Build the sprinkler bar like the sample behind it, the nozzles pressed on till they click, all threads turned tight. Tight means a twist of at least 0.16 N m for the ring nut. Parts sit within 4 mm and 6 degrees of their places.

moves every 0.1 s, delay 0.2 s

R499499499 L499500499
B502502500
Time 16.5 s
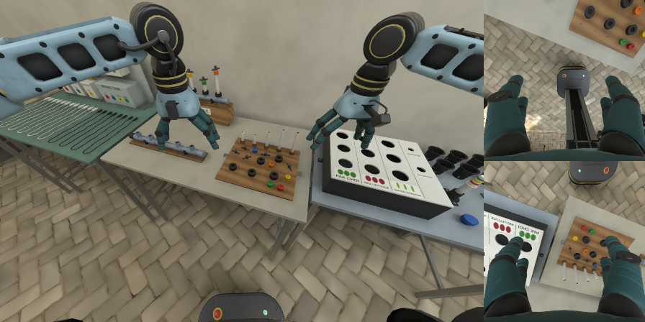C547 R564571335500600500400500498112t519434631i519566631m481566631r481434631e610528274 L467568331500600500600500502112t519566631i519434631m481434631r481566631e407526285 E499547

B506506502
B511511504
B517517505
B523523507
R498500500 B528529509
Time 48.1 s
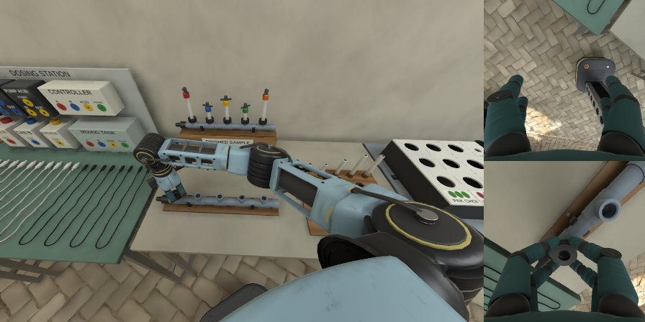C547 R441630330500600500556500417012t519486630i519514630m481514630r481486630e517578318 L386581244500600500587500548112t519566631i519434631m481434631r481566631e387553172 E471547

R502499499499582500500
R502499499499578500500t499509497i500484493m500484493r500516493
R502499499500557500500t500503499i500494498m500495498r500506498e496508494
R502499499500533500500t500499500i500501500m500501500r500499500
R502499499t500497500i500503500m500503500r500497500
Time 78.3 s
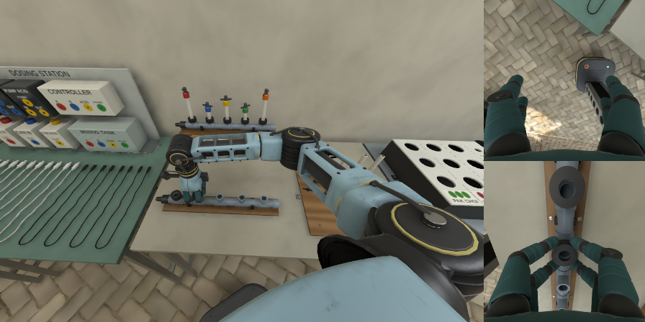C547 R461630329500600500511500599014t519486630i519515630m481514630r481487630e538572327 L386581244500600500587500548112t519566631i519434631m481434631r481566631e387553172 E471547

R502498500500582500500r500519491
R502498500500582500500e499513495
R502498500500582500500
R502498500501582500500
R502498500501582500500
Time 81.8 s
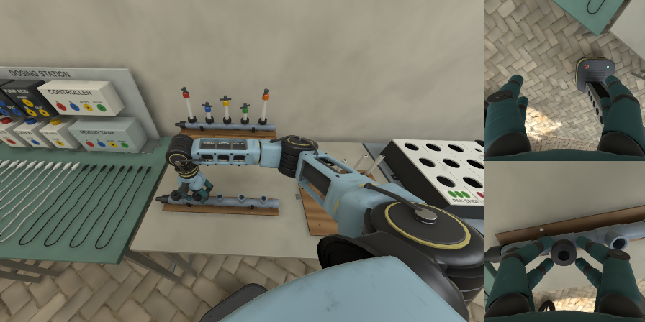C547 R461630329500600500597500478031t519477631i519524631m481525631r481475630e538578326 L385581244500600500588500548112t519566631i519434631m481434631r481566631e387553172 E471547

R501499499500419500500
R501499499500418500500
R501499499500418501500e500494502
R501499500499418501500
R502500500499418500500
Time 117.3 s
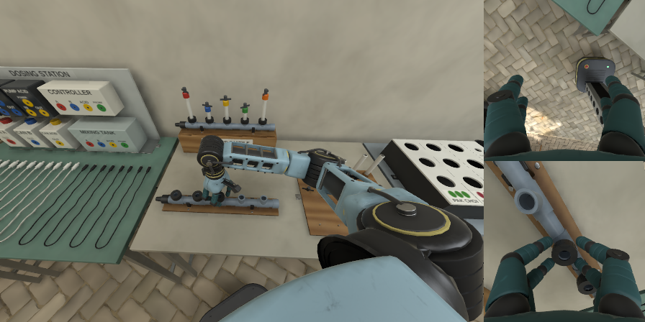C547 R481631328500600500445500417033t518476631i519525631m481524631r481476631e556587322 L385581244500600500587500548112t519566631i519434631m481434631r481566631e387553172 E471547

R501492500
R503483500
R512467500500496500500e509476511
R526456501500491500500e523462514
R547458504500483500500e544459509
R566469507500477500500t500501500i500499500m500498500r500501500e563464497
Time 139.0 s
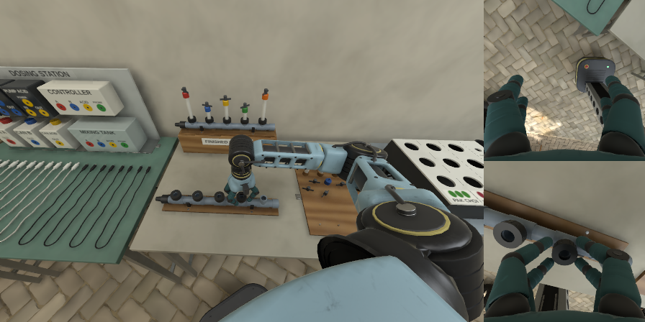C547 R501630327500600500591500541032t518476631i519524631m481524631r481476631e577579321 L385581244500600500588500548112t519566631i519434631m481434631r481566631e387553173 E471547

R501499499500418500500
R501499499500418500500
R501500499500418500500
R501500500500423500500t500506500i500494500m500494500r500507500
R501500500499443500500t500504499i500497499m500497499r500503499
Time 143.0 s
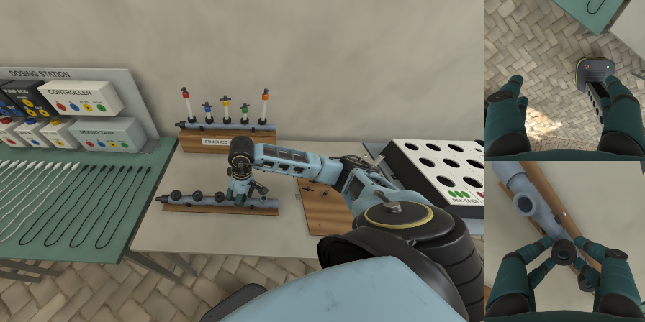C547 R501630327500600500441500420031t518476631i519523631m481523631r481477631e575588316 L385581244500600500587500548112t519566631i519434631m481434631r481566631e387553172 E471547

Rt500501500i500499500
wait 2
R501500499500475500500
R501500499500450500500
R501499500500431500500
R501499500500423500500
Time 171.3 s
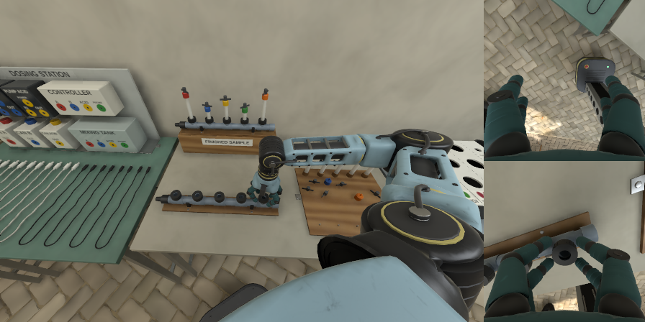C547 R520630326501600500593499464032t519476631i519524631m481524631r481476631e595564314 L385581244500600500587500548112t519566631i519434631m481434631r481566631e386553173 E471547

R501500500500418500500
R501500499500418500500
R501500499500419500500
R501500499500419500500
R501500499500418500500e500497501
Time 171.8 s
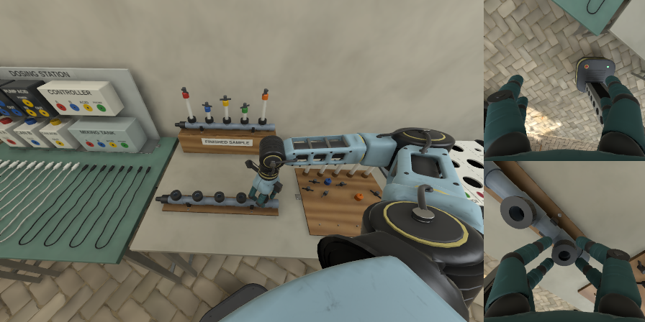C547 R520630326500600500573500569032t519476631i519524631m481524631r481476631e595563314 L385581244500600500587500548112t519566631i519434631m481434631r481566631e386553173 E471547

R501500499500418500500
R500499500500422501500t500506500i500495500m500495500r500505500
R500499499500443500500t500512500i500489500m500488500r500511500
R500499500500467500500t500511500i500489500r500511500
Rt500504498i500494498m500493498r500507498
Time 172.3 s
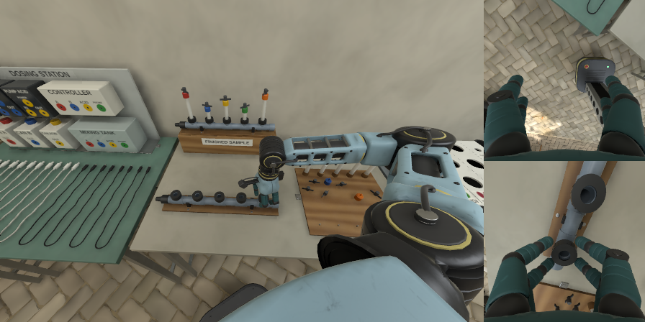C547 R520630326500600500462500593027t519479631i519522631m481522631r481478631e595562314 L385581244500600500587500548112t519566631i519434631m481434631r481566631e386553173 E471547

Rt500507496i500488495m500488495r500513495
Rt500513494i500481491m500480490r500521490
R501499499500504501500t500513494i500480491m500480490r500521490
R501499499500525501500
R501499499500549500500i500482491
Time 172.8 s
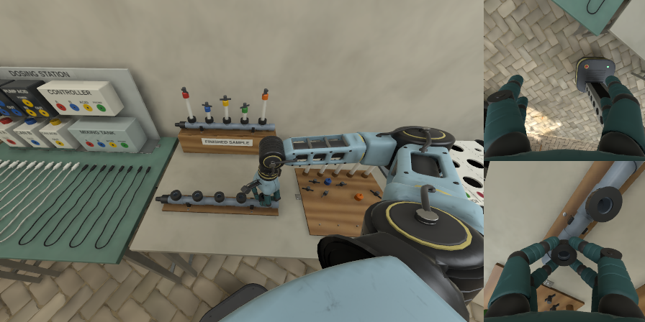C547 R520630326500600500445500584011t519486630i519513630m481514630r481485630e595562314 L385581244500600500587500548112t519566631i519434631m481434631r481566631e386553173 E471547

R501499499500568500500
R501499499500577500500
R501499499500580500500
R500499499500581500500e499499501
R500499499500581500500
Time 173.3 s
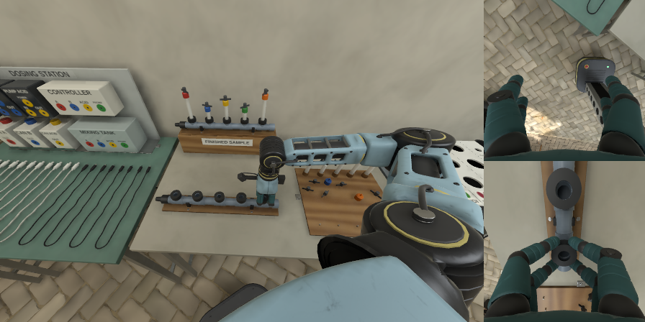C547 R521630326500600500515500599011t519486629i519513630m481514630r481485630e595563314 L385581244500600500588500548112t519566631i519434631m481434631r481566631e386553172 E471547

R500499499500582500500
R500499499500582500500
R500499499500582500500
R500499499500582500500
R500499499500582500500
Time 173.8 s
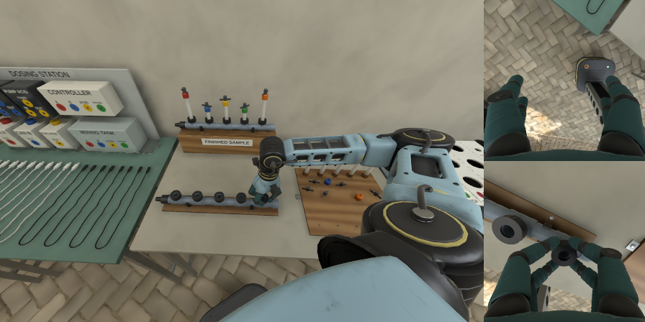C547 R520630326500600500595500530011t519487629i519513630m481514630r481485630e595563314 L385581244500600500587500548112t519566631i519434631m481434631r481566631e386553172 E471547

R500499499500582500500
R500499499500582499500e500500501
R500499499500582499500
R500499499500582499500
R500499500500582500500
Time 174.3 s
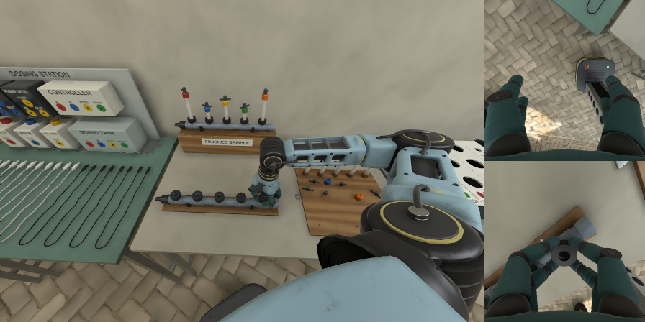C547 R520630326500600500569500428011t520487629i519513630m481514630r481485630e595564313 L385581244500600500588500548112t519566631i519434631m481434631r481566631e386553172 E471547

R500499500500582500500
R500499500500582500500t499511496m501481491
R500499500500578500500t499508497i501486494m501485493r501515493
R500499500500557500500t500503499i500495498m500495498r500505498
R500499500500533500500t500499500i500501500m500501500r500499500
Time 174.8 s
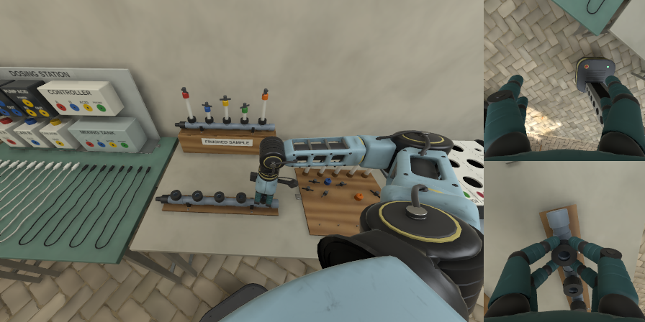C547 R520630326500600500465500406011t519486630i519513630m481514630r481486630e595564313 L385581244500600500587500548112t519566631i519434631m481434631r481566631e386553173 E471547

Rt500497500i500503500m500503500r500497500
Rt500496500i500504500m500504500r500495500
Rt499493500i500508500m500507500r500493500
Rt499492501i500509501r500494501
R501499499t499495501m500504501
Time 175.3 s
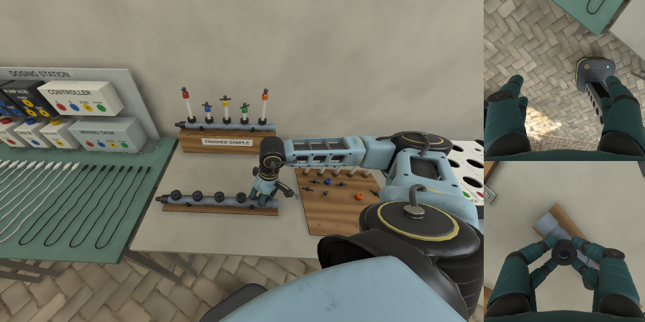C547 R520630326500600500432500427020t519482630i519518630m481519630r481481630e595565313 L385581244500600500587500548112t519566631i519434631m481434631r481566631e386553173 E471547

Ri500502501
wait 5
R501500499
hold
hold
R501500500500476500500e498496502
R501500500500451500500
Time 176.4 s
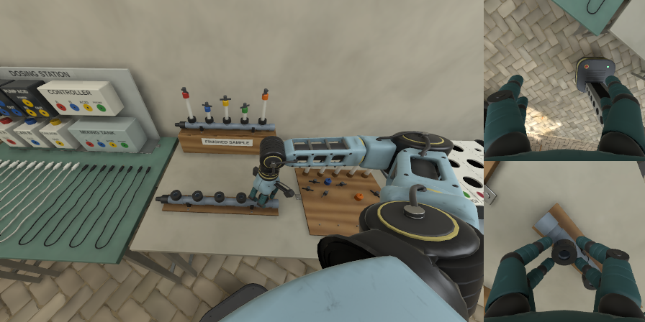C547 R520630326500600500432500427032t518476631i519524631m481524631r481477631e595565313 L385581244500600500587500548112t519566631i519434631m481434631r481566631e386553173 E471547

R501500500501431500500
R501500499501423500500
R501500499500419500500
R501499499500418500500
R500499499500418500500
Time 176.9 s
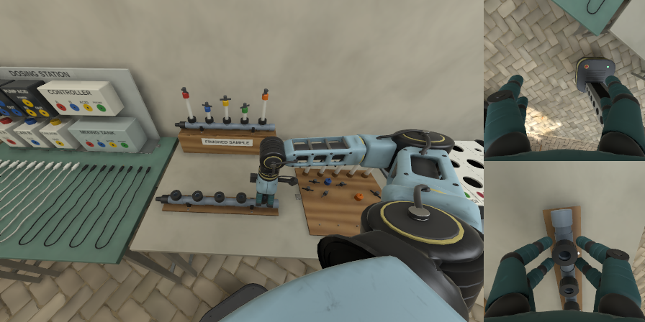C547 R521630326500600500486500401032t518476631i519524631m481524631r481476631e595564313 L385581244500600500588500548112t519566631i519434631m481434631r481566631e386553173 E471547

R500499500500418500500
R500500500500418500500
R501500500500418501500
R501500499500418501500e499495501
R501499499500419501500
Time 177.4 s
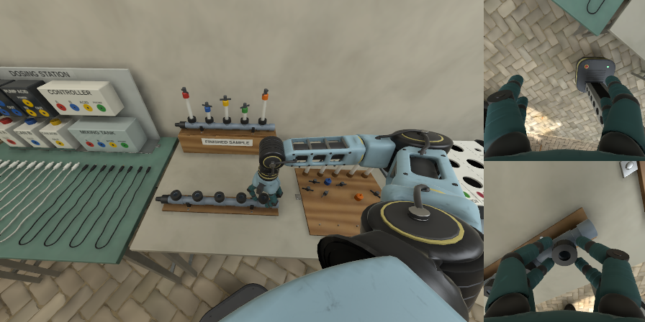C547 R521630326501600500583499445032t518476631i519524631m481524631r481476631e595564314 L385581244500600500587500548112t519566631i519434631m481434631r481566631e386553173 E471547

R501499499501419500500
R501500499500418500500
R501500499500418500500
R501500500500418500500
R501499500500418501500
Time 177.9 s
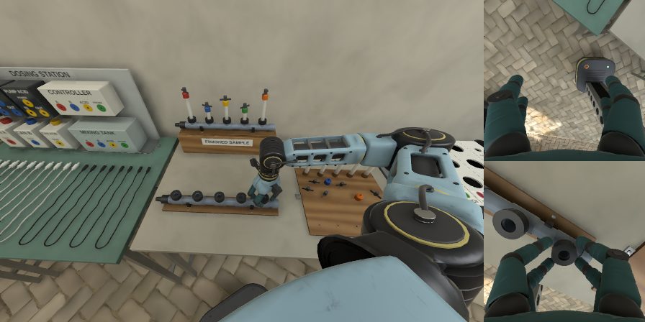C547 R521630326500600500586500550032t518476631i519524631m481524631r481476631e595563314 L385581244500600500588500548112t519566631i519434631m481434631r481566631e386553173 E471547

R501499500500418501500
R500499499500418500500
R500500499500423500500t500505500i500494500m500494500r500506500
R500500499500443500500t500511500i500488500m500488500r500511500
R501500499500467500500t500507500i500494500m500494500r500506500
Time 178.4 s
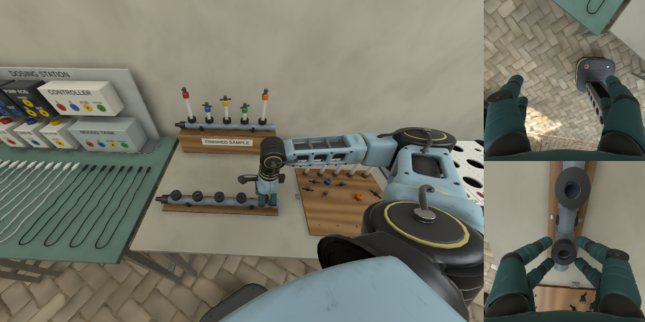C547 R521630326500600500481500598032t518476631i519524631m481524631r481477631e595562314 L385581244500600500587500548112t519566631i519434631m481434631r481566631e386553173 E471547

Rt500505499i500492498m500492498r500508498
Rt500508496i500484493m500485493r500516493
Rt500514493i500476488m500477488r500524488
R501499500500504500500t500513494m500478489r500522489
R501499500500525500500m500480490r500521490
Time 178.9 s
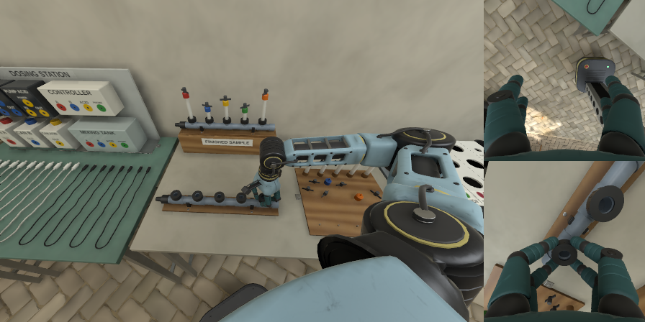C547 R521631326500600500445500584015t519485630i519516631m481514630r481485630e595563314 L385581244500600500588500548112t519566631i519434631m481434631r481566631e387553173 E471547

R501499499500549500500m500481491e499498501
R501499499500568500500t499511496
R501499499500577500500
R501499499500580500500
R501499499500581500500
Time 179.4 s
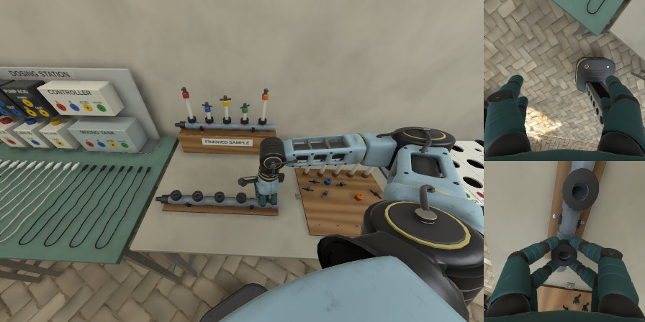C547 R521631326500600500482500598013t519486629i519515630m481513630r481486630e595562314 L385581244500600500587500548112t519566631i519434631m481434631r481566631e387553172 E471547

R500499500500582500500
R500499500500582500500
R500499500500582500500
R500499500500582500500e499499501
R501499500500582499500
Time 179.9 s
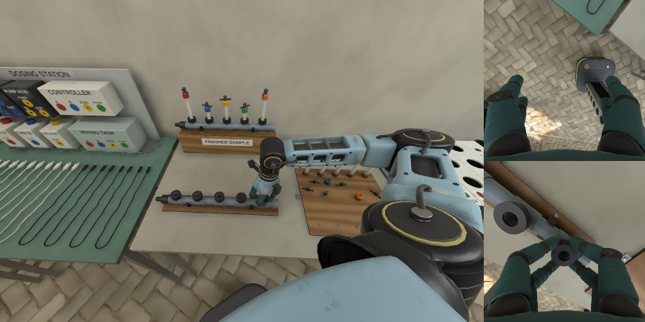C547 R521631326500600500586500551013t519486630i519515630m481513630r481486630e595563314 L385581244500600500587500548112t519566631i519434631m481434631r481566631e386553173 E471547

R501499500500582499500
R501499500500582499500
R501499500500582500500
R501499500501582500500
R501499500500582500500
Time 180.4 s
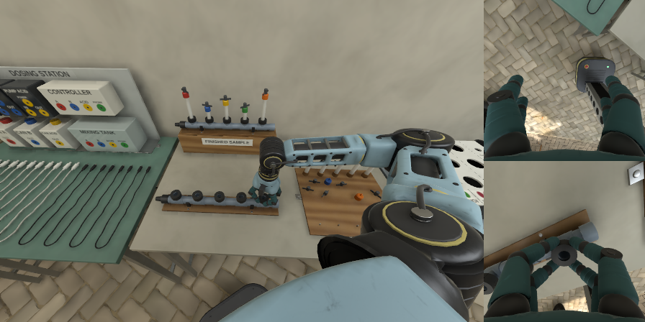C547 R521631326500600500583500445013t519486629i519515630m481513630r481486630e595563314 L385581244500600500587500548112t519566631i519434631m481434631r481566631e386553173 E471547

R501499500500582500500
R501499500500582500500
R501499500500582500500e498499501
R501499500500578500500t500508497i500484493m500486494r500516493
R501498500500557500500t500503499i500494498m500495498r500505498
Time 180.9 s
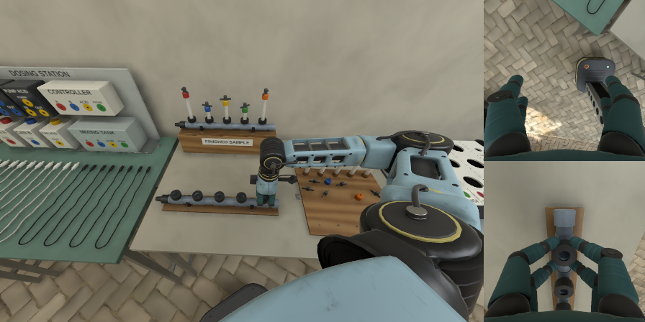C547 R521631326500600500498500400013t519486629i519515630m481513630r481486630e595564313 L385581244500600500587500548112t519566631i519434631m481434631r481566631e386553173 E471547

R501498500500533500500t500499500i500501500m500501500r500499500
Rt500497500i500503500m500503500r500497500
Rt500495500i500504500m500504500r500496500
R501499499t499493500i500506500m500507500r500492500
Rt499493501i500506500m500508500
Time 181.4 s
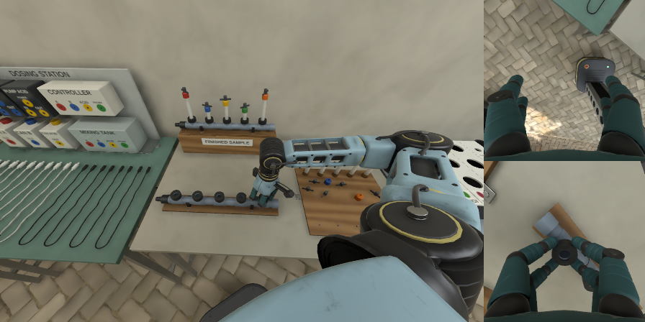C547 R521631326500600500432500427019t519483630i519518631m481517630r481483630e595564313 L385581244500600500588500548112t519566631i519434631m481434631r481566631e386553173 E471547

Rt500496501i500504500m500505500
Rm500502501r500498501
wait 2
R501493499
R503484500
R514470505500498500500
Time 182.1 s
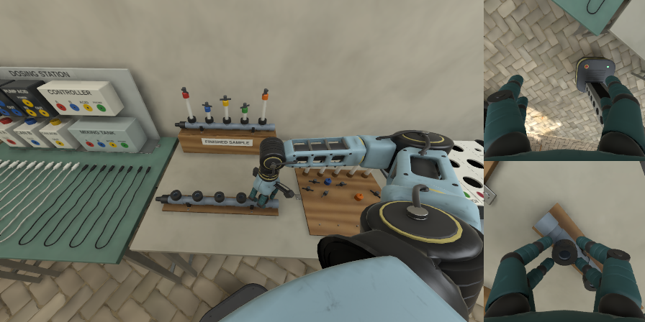C547 R521631326500600500432500427032t519476631i519524631m481524631r481476631e595564313 L385581244500600500587500548112t519566631i519434631m481434631r481566631e386553173 E471547

R528461510500495500500
R548462517500491500500
R563469523500488500500m500499499r500501499
R573478527499485500500t500504499i500494499m500492498r500508498
R578483529500483500500t500502500i500498500m500498500r500502500
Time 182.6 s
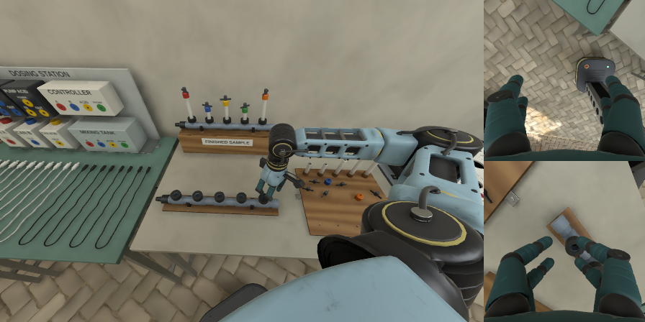C547 R528620329500600500435500424032t519476631i519524631m481524631r481476631e601558308 L385581244500600500588500548112t519566631i519434631m481434631r481566631e387553172 E471547

R580485530500482499500t500505499i500492498m500492498r500508498
R580486529500481499500t500500501i500501501m500502501r500498501e518483459
R581486529500481499500
R581487529501480499500i500503501m500504501
R581487529501480499500
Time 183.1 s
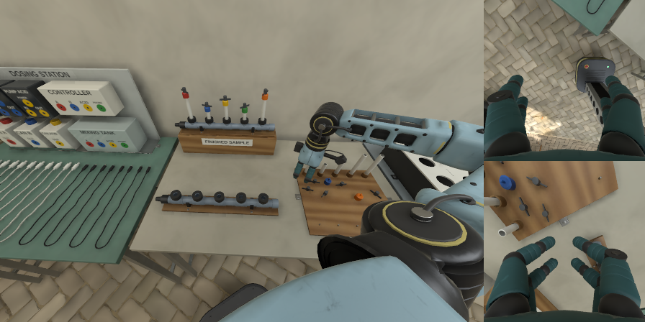C547 R554613340499600500451499413023t519480630i519519630m481518630r481482630e613547289 L385581244500600500587500548112t519566631i519434631m481434631r481566631e386553173 E471547

R581487529501481499500
R581487529501482499500e501500497
R580487529500483499500e500505502
R575490527500485499500
R567493524500487499500
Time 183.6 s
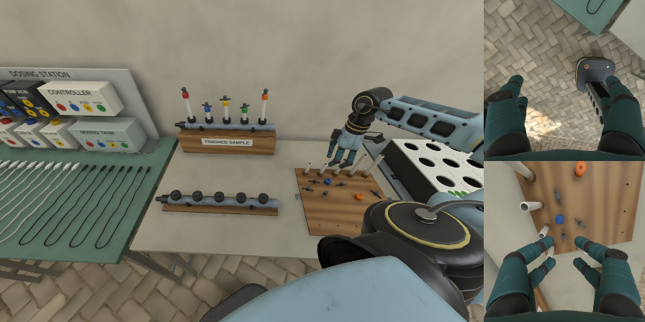C547 R586608352499600500476499403028t519478631i519522631m481522631r481478631e615544282 L385581244500600500587500548112t519566631i519434631m481434631r481566631e386553173 E471547

R552499519501490499500
R537503513
R521505508
hold
R504502501500499499500
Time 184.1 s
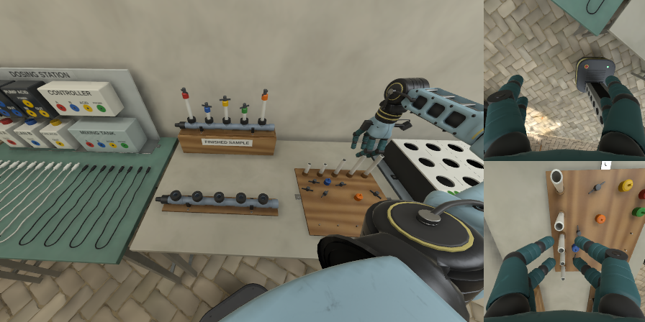C547 R614606362499600500495500400028t519478631i519522631m481522631r481478631e614547286 L385581244500600500588500548112t519566631i519434631m481434631r481566631e386553172 E471547

R501500499
hold
hold
hold
hold
hold
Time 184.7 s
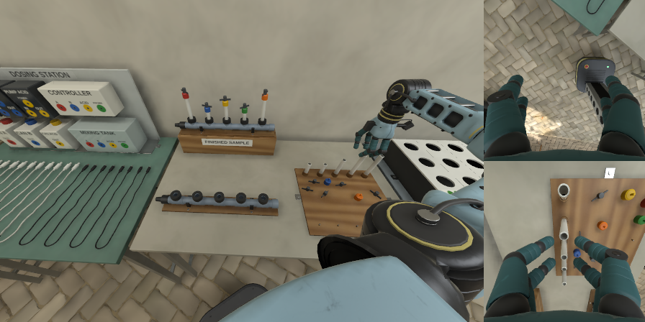C547 R616607363500600500496500400028t519478631i519522631m481522631r481478631e614547287 L385581244500600500588500548112t519566631i519434631m481434631r481566631e386553173 E471547

R499499499
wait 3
R500507498
R500516498
R500529499
R499538500
R499543499
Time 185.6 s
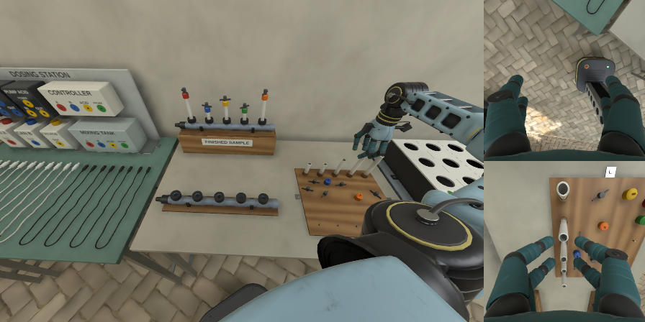C547 R616610363500600500496500400028t519478631i519522631m481522631r481478631e614547287 L385581244500600500588500548112t519566631i519434631m481434631r481566631e386553173 E471547

R500543499
R500536498
R501527498
R500516498
R500507499
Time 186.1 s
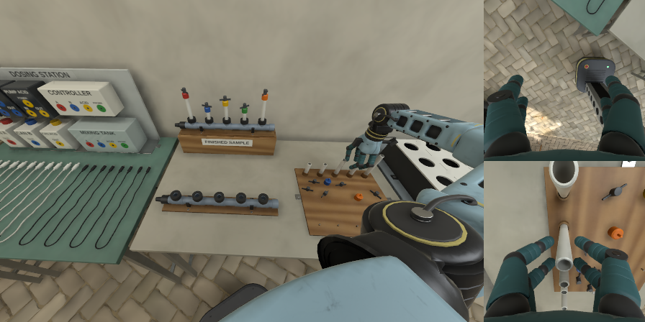C547 R616624363500600499496499400028t519478631i519522631m481522631r481478631e613549290 L385581244500600500587500548112t519566631i519434631m481434631r481566631e386553173 E471547

hold
Rt500506500i500494500m500495500r500505500
Ri500490500
Rt500506500i500495500m500495500r500505500
Rt500505500i500495500m500495500r500505500
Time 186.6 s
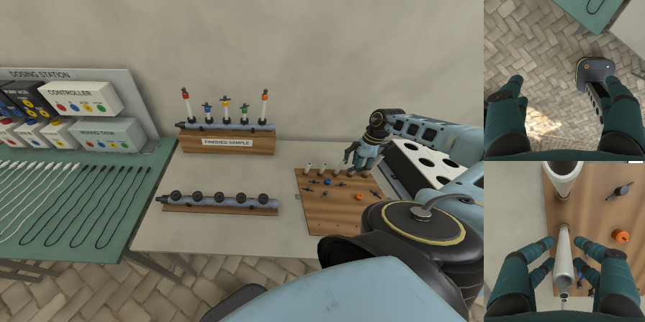C547 R616629363500600500496500400025t519480631i519521631m481521631r481479631e612549291 L385581244500600500587500548112t519566631i519434631m481434631r481566631e386553173 E471547

Ri500497500m500495500r500505500
Rt500503498i500495498m500496498r500504498
Rt500509496i500486494m500488495r500512495
Rt500514494i500478490m500482491r500518491
Rt500514493i500477489m500483491r500517491
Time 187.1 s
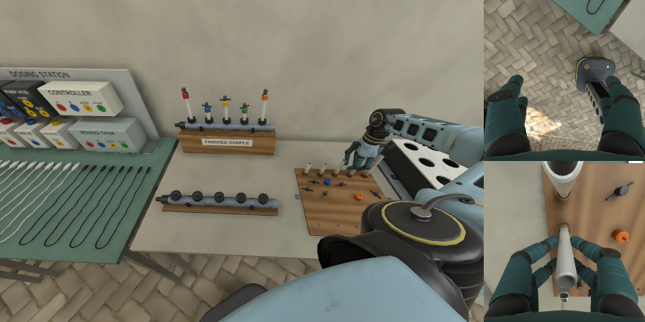C547 R616629363500600500496500400013t519486631i519515631m481513631r481487631e612549291 L385581244500600500588500548112t519566631i519434631m481434631r481566631e386553173 E471547

Rt500514493
Rm500488494
Ri500477488
Rt500509497i500484493m500495498r500506498
Rt500505499i500490496m500501500r500500501
hold
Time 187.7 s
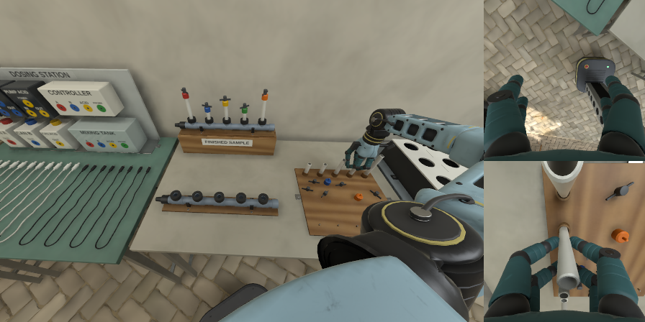C547 R616629363500600500496500400010t519487630i519513631m481506627r481495627e612549291 L385581244500600500588500548112t519566631i519434631m481434631r481566631e386553173 E471547

R500498499m500499500r500501499
R500493499
R500484499
R500470499
R499455498e504497490
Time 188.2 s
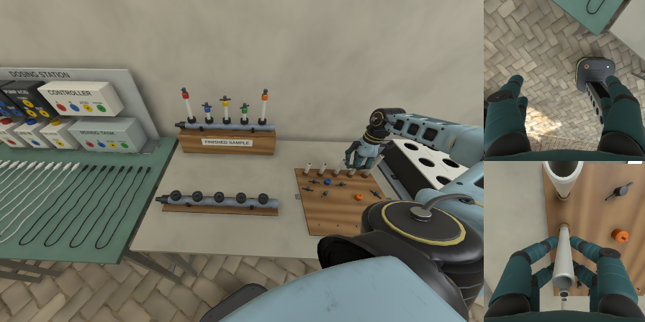C547 R616628363500600500496500400011t519486631i519514631m481507628r481493628e612549290 L385581244500600500587500548112t519566631i519434631m481434631r481566631e386553173 E471547

R498438498
R494427497500499500500t500508497i500488495m500496498r500504498
R474433493500497500500t500510496i500485494m500494497r500506497
R452447488500493500500t500512495i500483492m500492496r500508496
R432468484500490500500t500513495i500481491m500490495r500510495
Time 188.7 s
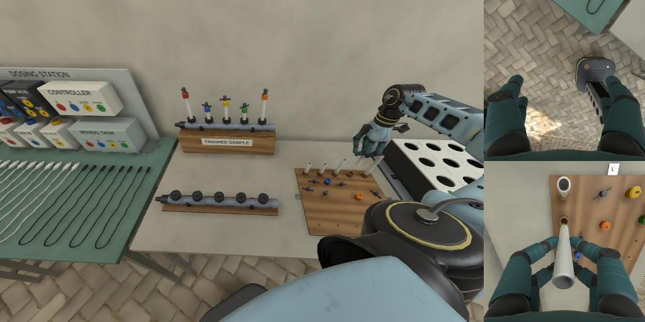C547 R615607363500600500497500400011t519486631i519513631m481507628r481493628e614547287 L385581244500600500587500548112t519566631i519434631m481434631r481566631e386553173 E471547

R421485482499488500500t500514494i500478489m500488494r500512494
R416497481499487500500i500477488m500488493r500513493
R413503480499486500500e496508514
R413505480499486501500
R412506479500485501500
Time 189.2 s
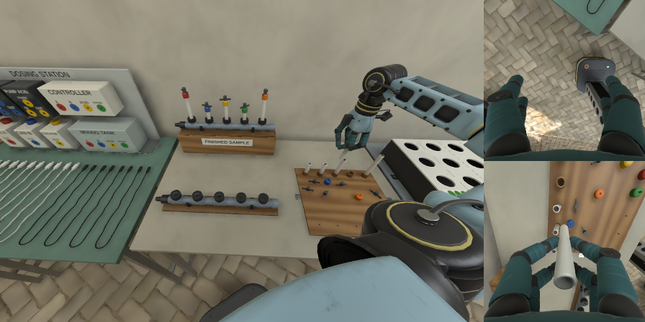C547 R588597358501600500510500401010t519487631i519513630m481505627r481494627e614546285 L385581244500600500587500548112t519566631i519434631m481434631r481566631e386553173 E471547

R412506479500484501500
R412506479500484501500
R412506479499483501500
R412505479499483501500
R412506479499483501500
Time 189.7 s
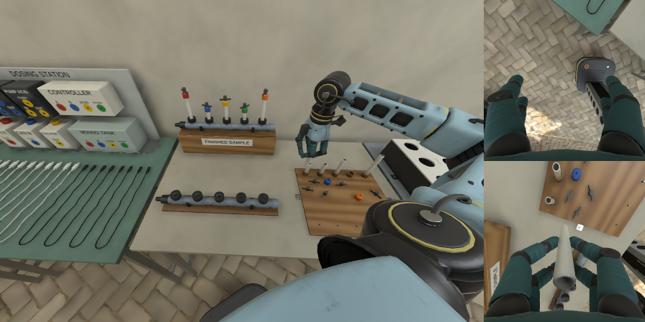C547 R557599351501600501528500404010t519487631i519513630m481505627r481494627e610550296 L385581244500600500588500548112t519566631i519434631m481434631r481566631e386553173 E471547

R412505480500483501500
R412505480500483502500e441520548
R413505480500483502500
R413505479500483501500
R413505479500483501500
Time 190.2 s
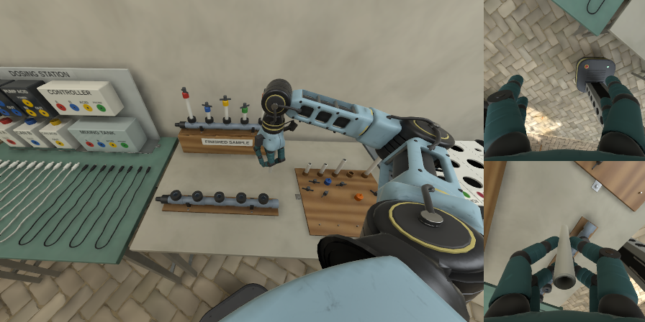C547 R519601343501600500552500414010t519487631i519513630m481505627r481494627e592559317 L385581244500600500587500548112t519566631i519434631m481434631r481566631e386553172 E471547

R413505480500483501500
R413506479500484501500
R413506479500485501500
R413506479500485501500
R413506480501486501500
